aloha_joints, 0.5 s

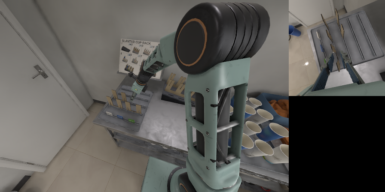R joints -33 26 2 106 28 36 -70, 424 376 1047, 3 38 -93, 100 -10 -1, 27. Torso joints 434. Base. Head 17 47. Camera -4 158 1570, 65 20 -73, 29 -96 0
[-0.581, 0.455, 0.038, 1.854, 0.481, 0.634, -1.221, 0.20, 0.434, 0.000, 0.000, 0.000, 0.297, 0.819]

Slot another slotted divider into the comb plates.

[-0.618, 0.480, 0.059, 1.826, 0.458, 0.637, -1.213, 0.20, 0.434, 0.000, 0.000, 0.000, 0.296, 0.819]
